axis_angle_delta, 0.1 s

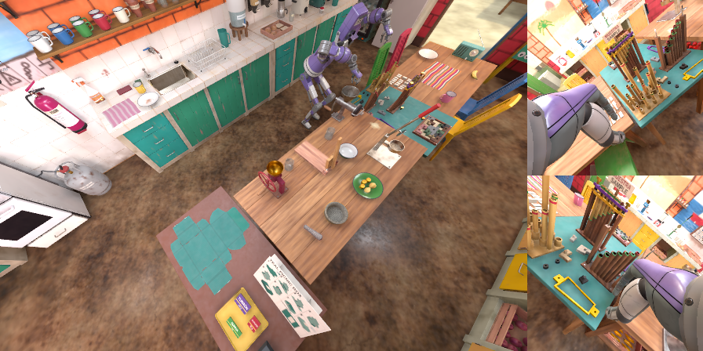R 468 -155 989, 0 0 -100, 98 20 1, 14, tips 15 26 124, 15 68 125, 6 44 74, -10 40 66. L 354 410 1104, 1 0 -100, -99 15 -1, 14, tips 15 -26 125, 15 -67 125, 6 -43 75, -10 -40 66. Base. Camera 1107 -1830 2131, -37 27 -89, 66 75 -5

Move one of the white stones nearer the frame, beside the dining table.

right position: 0.1 0.1 -0.1; rotation: -0.46 0.86 0.21 0.1
left position: 0.1 0.1 -0.1; rotation: -0.69 0.72 -0.07 0.1
base: 3.4 2.7 -4.3
